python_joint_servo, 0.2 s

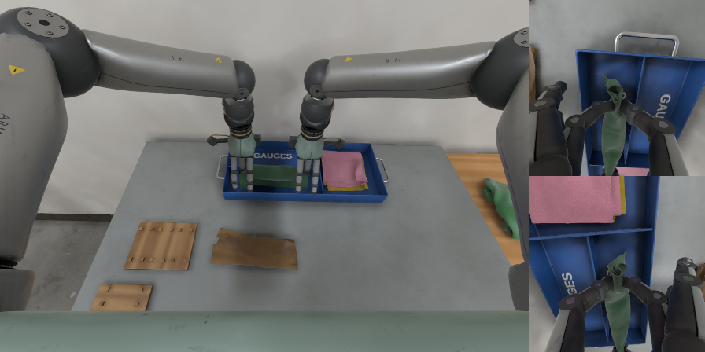R joints 100 21 -117 87 -67 11 -23, 568 -127 99, -2 0 -100, -100 3 2, 1, tips 0 -12 144, 23 89 140, 0 7 145, -23 84 143. L joints 102 10 -122 81 -62 17 -20, 577 62 99, -1 0 -100, 100 -3 -1, 1, tips 0 12 143, 23 -78 145, 0 -7 143, -23 -89 140. Torso joints 814. Base. Head 0 54. Camera 130 0 670, 58 0 -82, 0 -100 0
right.servo_j([1.749, 0.365, -2.049, 1.521, -1.174, 0.196, -0.394])
right.gripper.move(0.001)
right.move_thumb(0.000, -0.012, 0.144)
right.move_index(0.023, 0.089, 0.140)
right.move_middle(0.000, 0.007, 0.145)
right.move_ring(-0.023, 0.084, 0.143)
left.servo_j([1.788, 0.173, -2.134, 1.420, -1.083, 0.295, -0.347])
left.gripper.move(0.001)
left.move_thumb(0.000, 0.012, 0.143)
left.move_index(0.023, -0.078, 0.145)
left.move_middle(0.000, -0.007, 0.143)
left.move_ring(-0.023, -0.089, 0.140)
torso.move(0.814)
base.move(0.000, 0.000, 0.000)
head.move(-0.001, 0.949)

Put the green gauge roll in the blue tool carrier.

right.servo_j([1.745, 0.337, -2.064, 1.450, -1.166, 0.220, -0.430])
right.gripper.move(0.000)
right.move_thumb(0.000, 0.006, 0.135)
right.move_middle(0.000, -0.019, 0.130)
right.move_ring(-0.023, 0.089, 0.140)
left.servo_j([1.778, 0.149, -2.147, 1.347, -1.080, 0.320, -0.386])
left.gripper.move(0.000)
left.move_thumb(0.000, -0.005, 0.135)
left.move_middle(0.000, 0.015, 0.131)
left.move_ring(-0.023, -0.089, 0.139)
head.move(-0.003, 0.949)
